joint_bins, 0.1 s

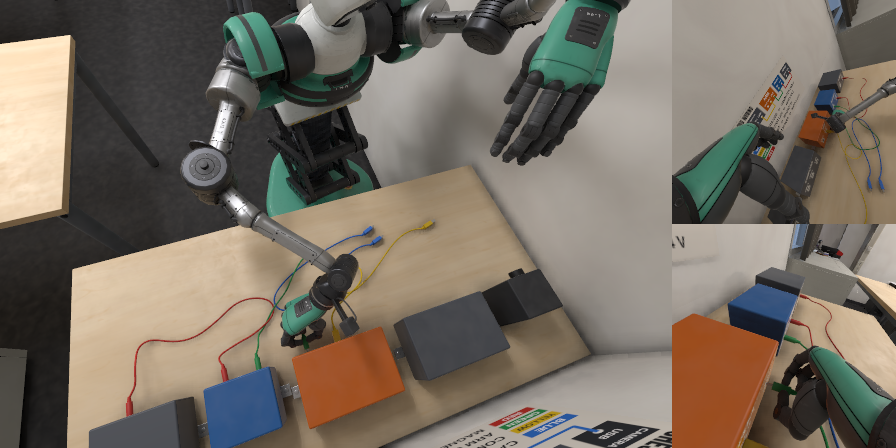R joints 96 44 -88 76 -136 97 -36, 672 -376 772, 38 -9 -92, -24 -97 -1, 1, tips 17 35 106, 19 56 108, 7 46 63, -10 43 56, -22 42 51. L joints 130 5 -46 46 81 -97 -5, 594 -11 1220, 4 -7 -100, -61 78 -8, 96, tips 15 12 123, 21 -106 124, 4 -106 125, -13 -107 122, -28 -104 102. Torso joints 128. Base. Camera 741 -381 1516, -36 26 -90, 49 87 6

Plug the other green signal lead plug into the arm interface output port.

128 125 128 123 128 128 128 2 128 128 128 128 128 128 128 128 128 128 128 128 128 128 128 128 128 128 128 128 128 128 255 128 128 128 128 128 128 128 128 128 128 128 128 128 128 128 128 128 128 128
